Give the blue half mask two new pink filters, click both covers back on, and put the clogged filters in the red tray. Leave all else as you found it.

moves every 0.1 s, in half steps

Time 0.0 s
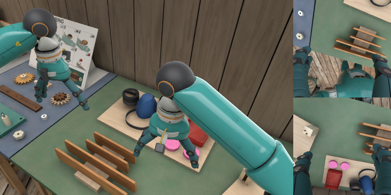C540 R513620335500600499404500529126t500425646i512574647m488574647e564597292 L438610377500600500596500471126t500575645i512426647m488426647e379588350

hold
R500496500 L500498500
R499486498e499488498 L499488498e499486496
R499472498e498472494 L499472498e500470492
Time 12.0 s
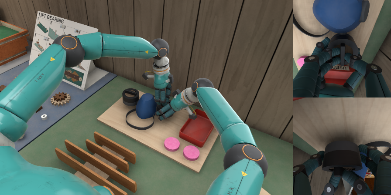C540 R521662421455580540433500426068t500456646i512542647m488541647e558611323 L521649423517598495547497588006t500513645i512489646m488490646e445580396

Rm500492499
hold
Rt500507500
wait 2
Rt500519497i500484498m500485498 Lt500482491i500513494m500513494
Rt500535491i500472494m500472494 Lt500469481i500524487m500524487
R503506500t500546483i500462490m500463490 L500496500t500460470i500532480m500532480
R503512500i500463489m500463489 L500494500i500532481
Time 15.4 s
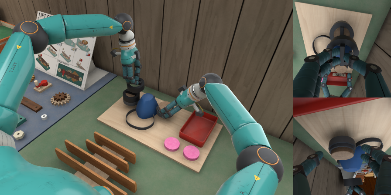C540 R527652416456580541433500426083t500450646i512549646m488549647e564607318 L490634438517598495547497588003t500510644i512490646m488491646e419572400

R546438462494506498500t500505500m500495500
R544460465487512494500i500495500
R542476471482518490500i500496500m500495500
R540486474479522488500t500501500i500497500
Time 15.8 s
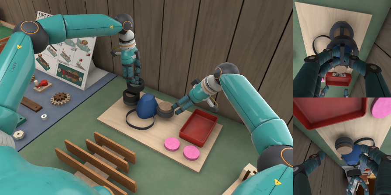C540 R537642408462585538427498432073t500454646i512544646m488544647e570598312 L490634438517598495547497588003t500510644i512490646m488491646e419572400

R540494474476524486500t500501500
R542496475476524486500t500499500m500499500
R542496475478526487500t500507500i500493500m500494500
R542496475478526487500t500502500i500499500m500499500e491470506
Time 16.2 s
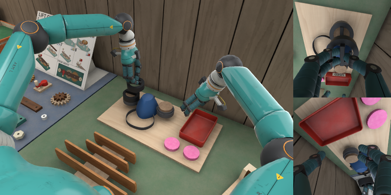C540 R546641403477593528416495447069t500455646i512541646m488541647e569592312 L490634438517598495547497588003t500510644i512490646m488491646e419572400

R542498475476524488500t500507500i500495500m500495500e487472508
R540496477476524488500t500499500i500503500m500502500
R540498477478524487500 Li500532480m500533479
R540500477476524486500i500503500m500503500
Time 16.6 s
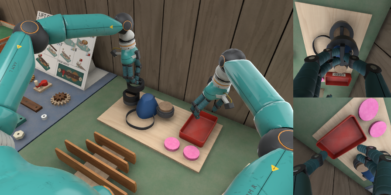C540 R556640397490599514407496464065t500458646i512541647m488540647e566587314 L490634438517598495547497588003t500510644i512490646m488491646e419572400

R540496477476524486500
R538496477479522488500
R522498486487514491500
R508500496
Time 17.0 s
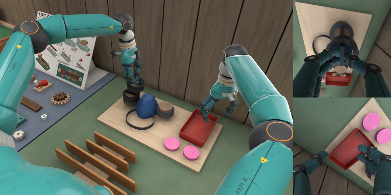C540 R563640393500600500402500478067t500457646i512542646m488541647e563586317 L490634438517598495547497588003t500510644i512490646m488491646e419572400

hold
hold
B500500501
B500502510
B499505527
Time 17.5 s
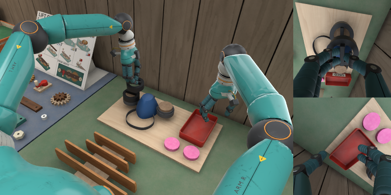C540 R562640394500600500403500477067t500457646i512542646m488541647e562586319 L489634439517598495546497589003t500510644i512490646m488491646e418572400

B498508544
R494500501500500500500 B498510556
B497511561
B497511560
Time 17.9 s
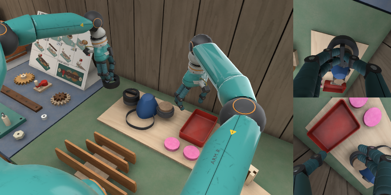C540 R539640411500600500407500463067t500457646i512542646m488541647e550586337 L459634444518598497532497595003t500510644i512490646m488491646e395571395

B498509551
B499506536
B500503517
R506500501
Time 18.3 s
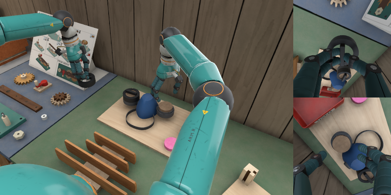C540 R520640421500600500412500452067t500457646i512542646m488541647e540586349 L437634445518598499521497598003t500510644i512490646m488491646e380572389

hold
hold
hold
Lt500463474i500533480
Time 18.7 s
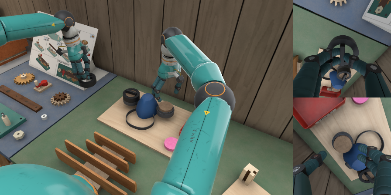C540 R521640421500600500412500453067t500457646i512542646m488541647e541586349 L438634445518598499521497598003t500510644i512490646m488491646e380572389

hold
hold
R500522500t500501500i500499500m500499500
R500546503t500505500i500496500m500496500
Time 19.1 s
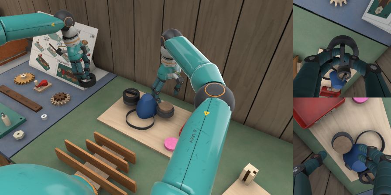C540 R521643421500600500412500453066t500458646i512541646m488541647e541587349 L438634445518598499521497598003t500510644i512490646m488491646e380571389

R500554503t500502500i500498500m500498500
R498548501t500506499i500495500m500495500
R500540500t500499500i500500501m500501500
R500532500i500501500m500501500
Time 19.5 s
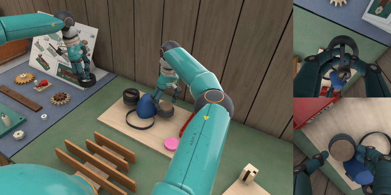C540 R521653421500600500412500453060t500461645i512538647m488538647e542592349 L438634445518598499521497598003t500510644i512490646m488491646e380572389

R500518500
hold
hold
Rt500504500i500496500m500496500
Rt500505500i500495500m500495500
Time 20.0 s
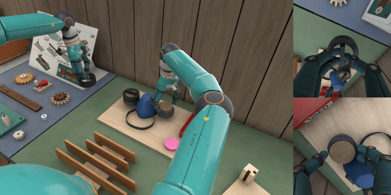C540 R521654421500600500412500453060t500461646i512538647m488538647e542594349 L438634445518598499521497598003t500510644i512490646m488491646e380572389

Rt500505500i500495500m500495500
Rt500505500i500495500m500495500
Rt500505500i500495500m500495500
Rt500502500i500495500m500495500
Rt500502500i500499500m500498500
Rt500507498i500496499m500496499
